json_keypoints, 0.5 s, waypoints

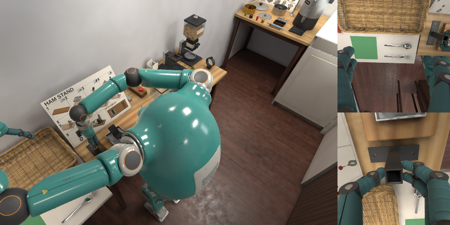R 325 236 121, 0 1 -100, -100 1 0, 25, tips 0 -21 146, 12 21 147, -12 21 147. L 332 494 380, 0 -1 -100, 0 -100 1, 126, tips 0 75 145, 12 -74 147, -12 -74 147. Base. Camera -299 390 1059, 39 -48 -79, -74 -68 4
{"right": {"points": [324.8, 234.7, 241.1, 347.6, 235.4, 121.1, 302.2, 236.1, 121.1], "thumb": [0.0, -21.5, 145.8], "index": [11.5, 20.9, 147.0], "middle": [-11.5, 21.1, 146.7]}, "left": {"points": [332.1, 495.4, 499.8, 332.4, 421.2, 380.5, 332.4, 567.3, 379.1], "thumb": [0.0, 75.1, 145.4], "index": [11.5, -74.1, 146.5], "middle": [-11.5, -74.1, 146.5]}, "base": [0.0, 0.0, 0.000]}

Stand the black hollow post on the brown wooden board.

{"right": {"points": [325.9, 231.9, 268.5, 339.4, 232.7, 148.5, 312.6, 233.1, 148.5], "thumb": [0.0, 6.3, 132.1], "index": [11.5, -3.3, 137.5], "middle": [-11.5, -1.0, 138.3]}, "left": {"points": [332.3, 495.4, 499.8, 332.6, 421.2, 380.5, 332.6, 567.3, 379.0]}, "base": [0.0, -0.1, 0.000]}
